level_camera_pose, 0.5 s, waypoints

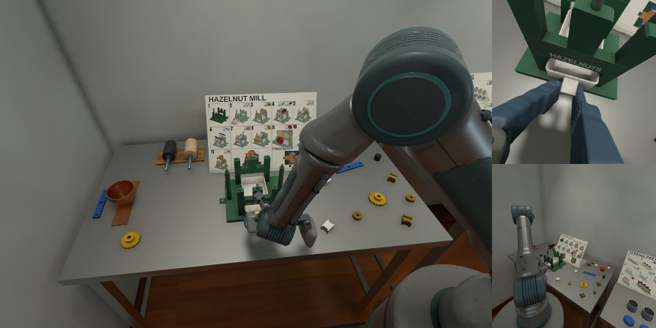R 40 678 486, -7 78 62, 99 0 10, 23. Base. Camera 713, -1 67 74, 100 2 0
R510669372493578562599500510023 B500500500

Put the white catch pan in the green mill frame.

R509670377493578562599501510000
